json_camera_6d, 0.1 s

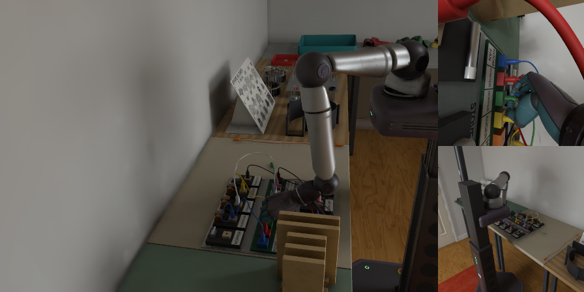R 152 239 1366, -43 43 79, -80 22 -56, 1, tips 16 35 107, 18 57 109, 7 45 63, -10 43 56, -22 42 51. Base. Camera 885, -6 -89 -46
{"arm": {"position": [0.152, 0.239, 1.366], "rotation": [0.414, 0.875, -0.250, -0.800, 0.218, -0.559], "gripper": 0.001, "thumb": [0.016, 0.035, 0.107], "index": [0.018, 0.057, 0.109], "middle": [0.007, 0.045, 0.063], "ring": [-0.010, 0.043, 0.056], "little": [-0.022, 0.042, 0.051]}, "base": [0.000, 0.000, 0.000]}

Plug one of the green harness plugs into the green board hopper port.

{"arm": {"position": [0.153, 0.242, 1.366], "rotation": [0.417, 0.878, -0.234, -0.798, 0.230, -0.557], "gripper": 0.000, "thumb": [0.021, 0.061, 0.087], "index": [0.025, 0.030, 0.086], "middle": [0.006, 0.045, 0.063], "ring": [-0.010, 0.044, 0.056], "little": [-0.021, 0.041, 0.052]}, "base": [0.000, 0.000, 0.000]}
